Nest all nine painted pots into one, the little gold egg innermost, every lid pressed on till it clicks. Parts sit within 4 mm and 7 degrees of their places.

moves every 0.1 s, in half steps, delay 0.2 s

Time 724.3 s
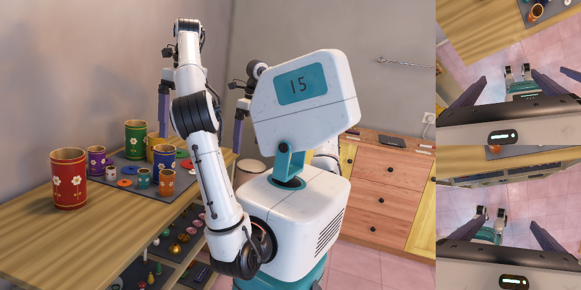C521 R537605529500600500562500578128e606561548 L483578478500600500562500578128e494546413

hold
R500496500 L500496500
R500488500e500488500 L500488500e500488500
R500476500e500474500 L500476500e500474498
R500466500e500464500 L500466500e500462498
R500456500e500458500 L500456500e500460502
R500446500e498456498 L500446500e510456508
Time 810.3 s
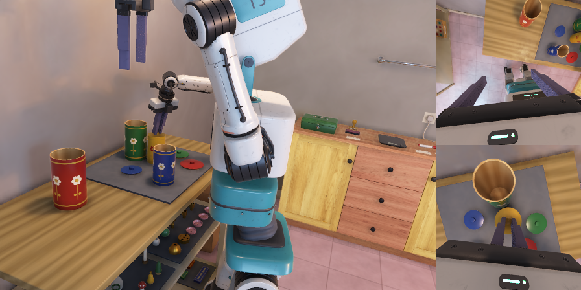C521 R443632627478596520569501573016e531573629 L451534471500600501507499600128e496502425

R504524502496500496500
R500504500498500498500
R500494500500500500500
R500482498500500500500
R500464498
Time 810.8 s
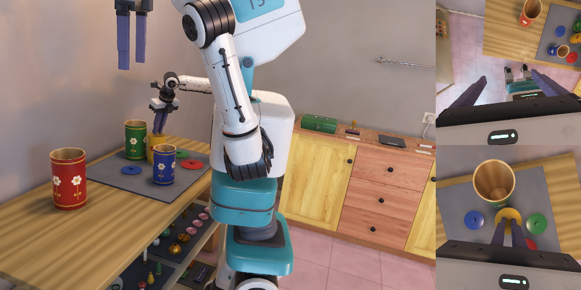C521 R443632627478596520569501573016e532574629 L450534472500600500507500600128e496503425

R498446500500502500500
R498424502500504500500
R500406500500506500500
R500392498500506500500
R502390496500506500500
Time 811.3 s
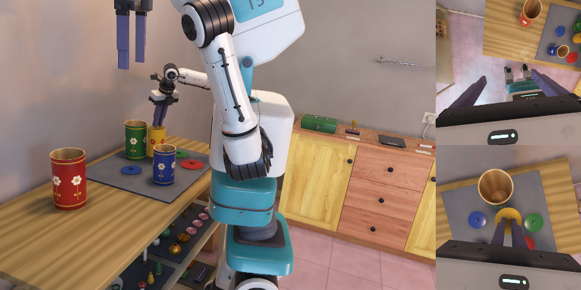C521 R443621627478596520570501572016e530572629 L450534472500600500507500600128e496503425

R505392484502506500500e470466493
R511400468502506500500e472460491
R520420441500506500500
R529446417500506500500
R532474401500506500500e490468492
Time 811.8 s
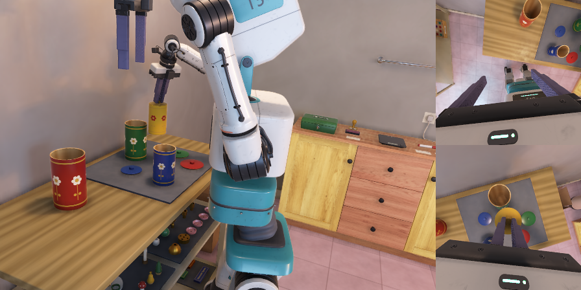C521 R444592624479596521574501568016e522564627 L450534472500600500507500600128e496503425

R534494397500506500500e494466492
R534502395498506500500e486468489
R534506393498506500500e475472487
R532510399498506498500e471466483
R530514407498504498500e479458481
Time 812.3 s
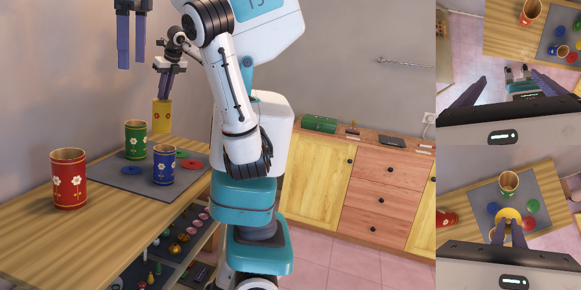C521 R453585598480595523577501563016e518555625 L450534472500600500507500600128e496503425

R523518431498504500500e487466484
R514522457
R507522480
R502516492
R498508498
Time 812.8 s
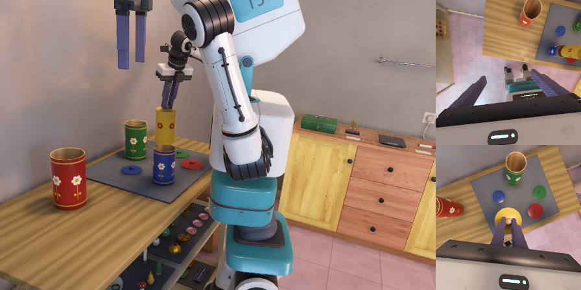C521 R460588577481595524580501560016e512547621 L450534472500600500507500600128e496502425

hold
R500500500
hold
hold
R502510500
R502520502
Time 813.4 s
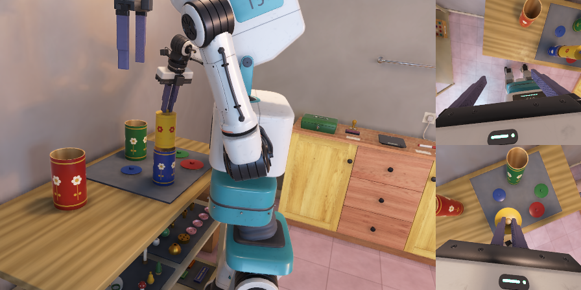C521 R460591576481596523580501560016e512548621 L450534472500600500507500600128e496502425

R500528502502502498500
R500534500
R500548498500500500500
R500566500
R500576500
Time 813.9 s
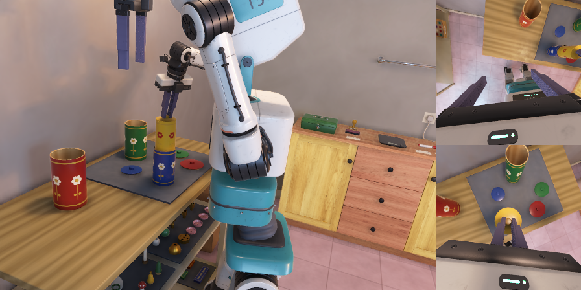C521 R460598576482595524580500559016e512550622 L450534472500600500507500600128e496502425

R500578500e504524508
R500578500e502522506
R500578500e500524506
R500570498
R500558498
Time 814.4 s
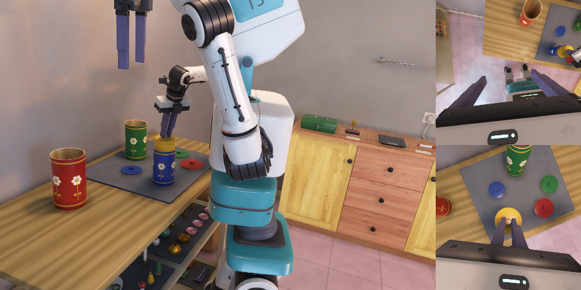C521 R460619577482595524580501560016e512557624 L450534472500600500507500600128e496503425

R502538500
R502522500500500500510
R500508500500500500507
R500502500
hold
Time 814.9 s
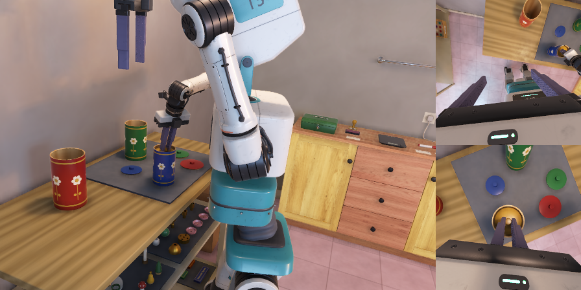C521 R460631577482595524580501560016e511562624 L450534472500600500507500600128e496503425

R500500500
hold
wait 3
R500482500
R500462500
R492446504500500498500
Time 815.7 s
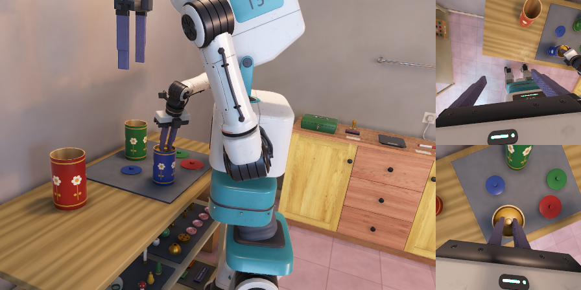C521 R460631577482595523580501560023e511562625 L450534472500600500507500600128e496503425

R480442509498500496512
R451462522496500496500
R423486537496500496500e484490493
R412502544496500496500e476490489
R410512544496500496500e467494487
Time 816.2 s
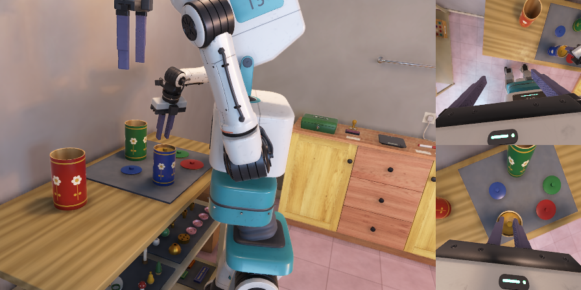C521 R454619579483596522580500560035e511559624 L450534472500600500507500600128e496503425

R423542537494500496500e468506489
R439572530494500498500
R449592526496500498500
R453600522496500498500
R457602520496500498500
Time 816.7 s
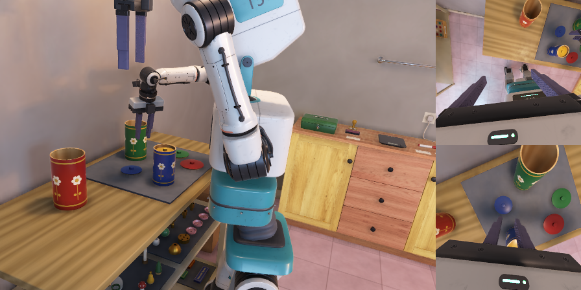C521 R433627589488598516581500559035e503559621 L450534472500600500507500600128e496502425

R461600518494500498500
R472588513496498498500e471524487
R486572507498498498500e478520489
R494546500498500500500e490510494
R500524500e496506498
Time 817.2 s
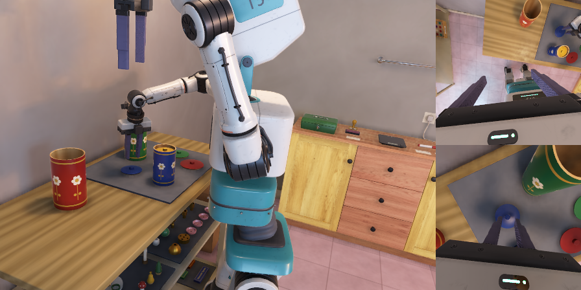C521 R422653595492599512580500559035e494566618 L450534472500600500507500600128e496502425

R500508500
hold
hold
hold
R502518500
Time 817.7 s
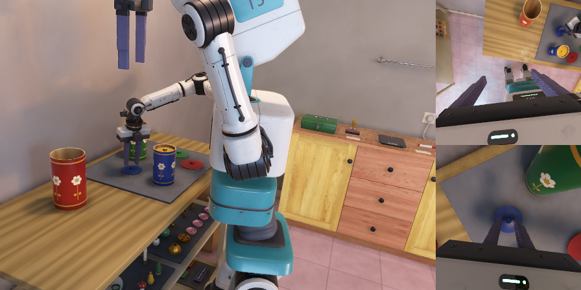C521 R422659595492599511580500559035e492568617 L450534472500600500507500600128e496503425

R502532500500500500465
R500524500
R500508500
hold
R500500500
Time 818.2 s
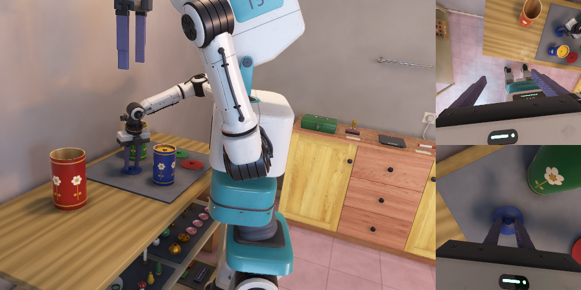C521 R422664595492599511580500559027e491570616 L450534472500600500507500600128e496503425

hold
hold
hold
R500484500
R502464500
R510436496
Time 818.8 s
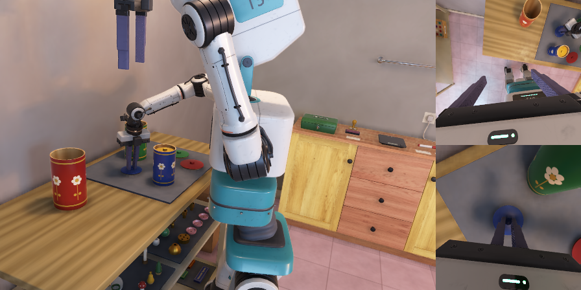C521 R422664595492599511580500559016e491570616 L450534472500600500507500600128e496503425

R516416491
R522406489
R526404487
R532404487e528468509
R537406483
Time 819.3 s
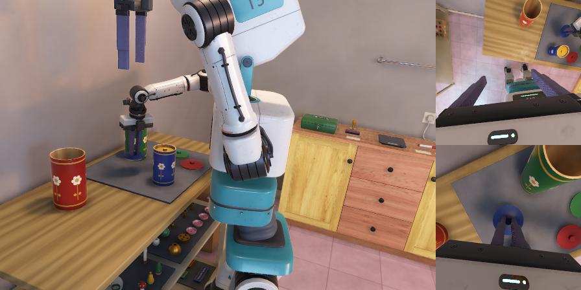C521 R426643593491599511580501560016e497565619 L450534472500600500507500600128e496503425

R549414478
R559426472
R573448465
R584470459
R588490456
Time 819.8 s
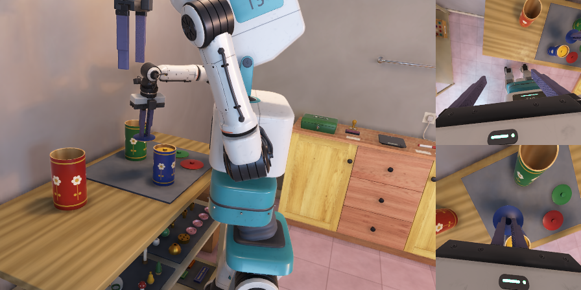C521 R439620587491599511580501560016e505558622 L450534472500600500507500600128e496503425

R583504461
R561518470e522504507
R535524481
R516520491
R504514498
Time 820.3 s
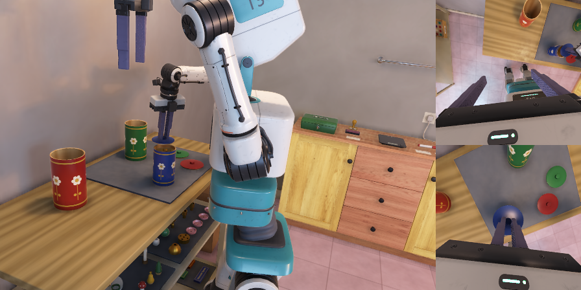C521 R458620577491599511580500560016e514560625 L450534472500600500507500600128e496503425

R500508500
hold
hold
hold
R500512500
R502522500
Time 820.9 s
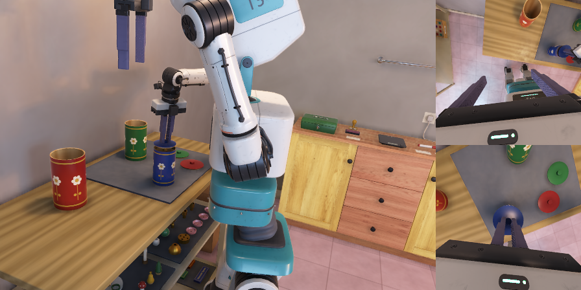C521 R459623576492599511580500559016e515561625 L450534472500600500507500600128e496503425

R502528500
R500528502
R502530502
R504536500
R504540502
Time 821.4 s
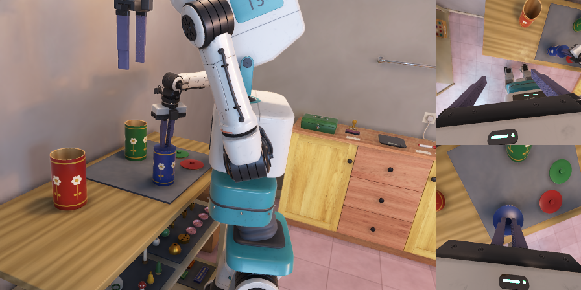C521 R460627577492599511580500559016e515563626 L450534472500600500507500600128e496503425

hold
hold
hold
R502520500498500498500
R500504500500500500500
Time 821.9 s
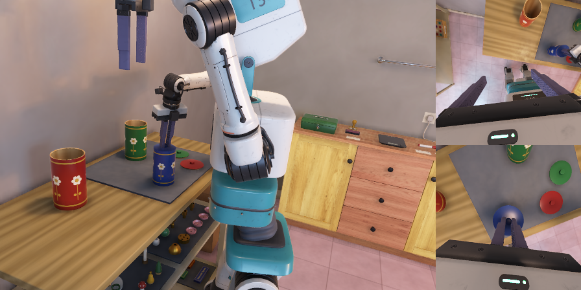C521 R460628577489599512580501559016e515563626 L451534471500600500507500600128e496503425

R500494500
R498484500
R494468506
R487456517
R475442533
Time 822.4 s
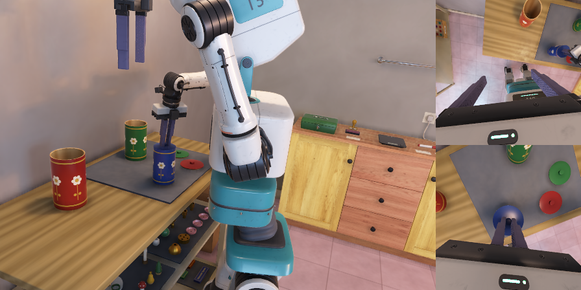C521 R459626577490599512580501559016e515563626 L450534472500600500507500600128e496503425

R466428547
R460422556e502476496
R454420560
R452420564
R454422564
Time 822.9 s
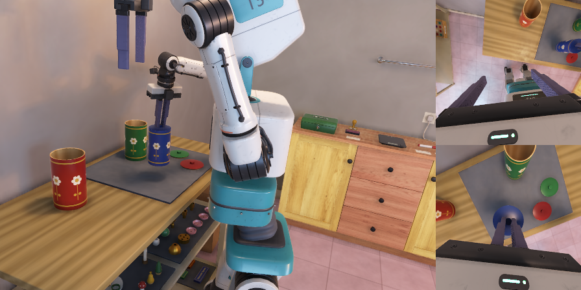C521 R451608588490599512580501559016e516559625 L450534472500600500507500600128e496503425

R454422564
R453424566
R449430570
R445440574
R441454578e463466471
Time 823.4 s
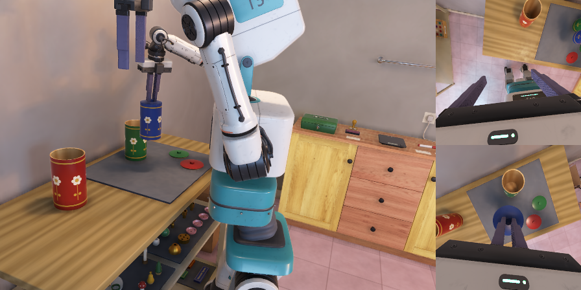C521 R439587606490599511580501560016e511552622 L450534472500600500507500600128e496503425

R437466583
R439478582
R443494576
R456508560
R471516537
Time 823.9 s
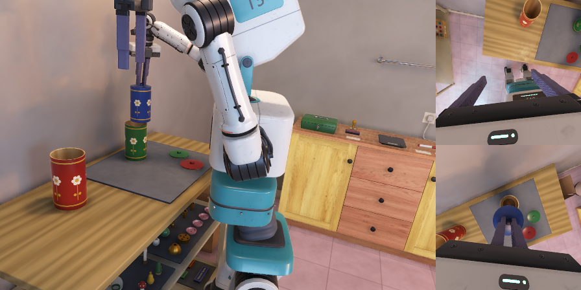C521 R423577628490599511580502560016e498544613 L450534472500600500507500600128e496503425

R487516519
R496514506
hold
hold
hold
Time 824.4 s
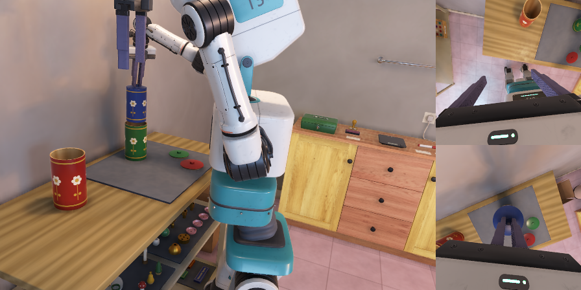C521 R418581635489599512580501559016e492544609 L450534472500600500507500600128e496503425

R500510498
R500522498
R500532500
R500540500
R500558498
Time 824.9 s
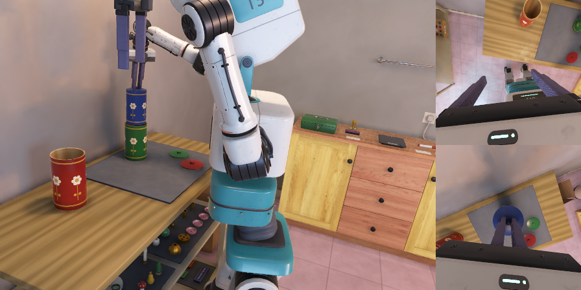C521 R418584635489599512580501559016e493546611 L450534472500600500507500600128e496503425

R500574498
R500584500
R500586500
R500586500
R500584500e512522512
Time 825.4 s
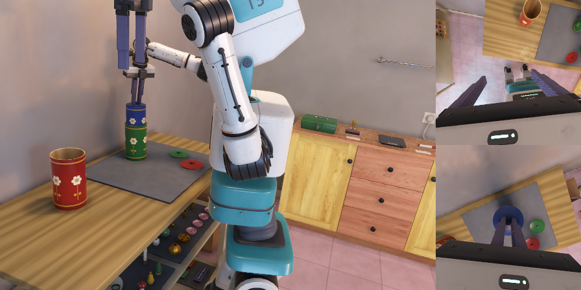C521 R418603635489599513580501559016e497554617 L450534472500600500507500600128e496503425

R500576500e510522510
R500564500e506522508
R500544498e504514504
R500524500500500500510
R500508500500498500508
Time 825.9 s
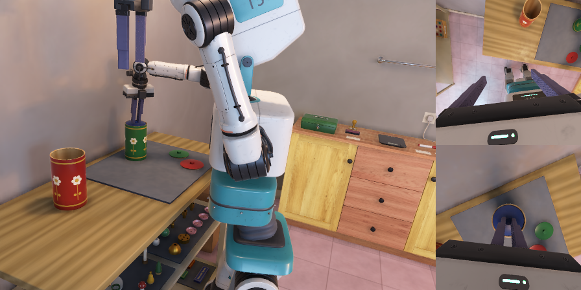C521 R418625635489599512580501559016e500561620 L450534472500600500507500600128e496502425

hold
R500500498500500500500
hold
R500500500
hold
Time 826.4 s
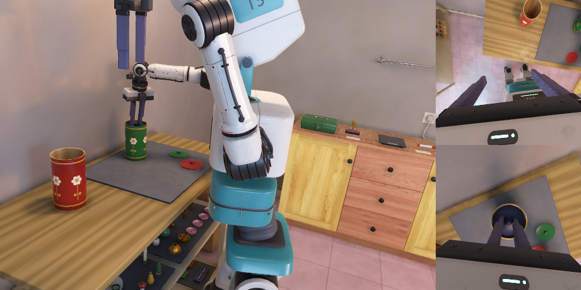C521 R417627634489599512580501560024e500562620 L450534472500600500507500600128e496503425

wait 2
R502482500
R502462500502500498500
R508446504
R520442507502500500513
R549460518502500502500
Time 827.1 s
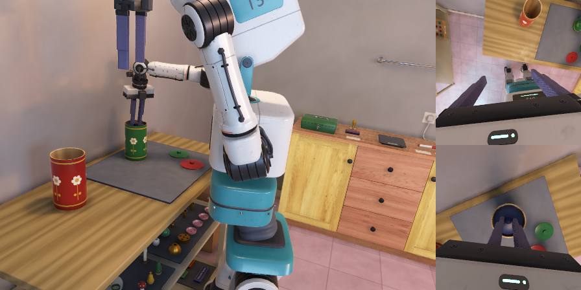C521 R418623634490599513580501560024e499561620 L450534472500600500507500600128e496503425

R577486529502500502500
R594500536502500502500
R597506536502500502500
R589528531504500502500
R579554527
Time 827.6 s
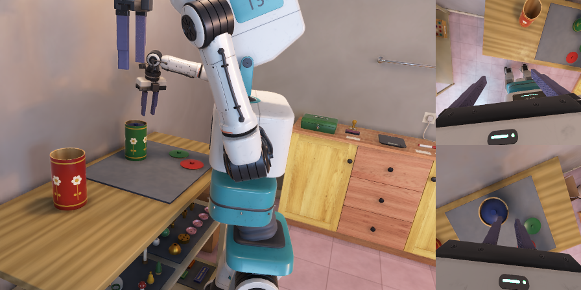C521 R433614640488598515580501560037e515563626 L450534472500600500507500600128e496503425

R567574525502502500500
R561586522502502500500
R559590520502500502500
R559590522502500502500e564538491
R557590522502500502500e558534490
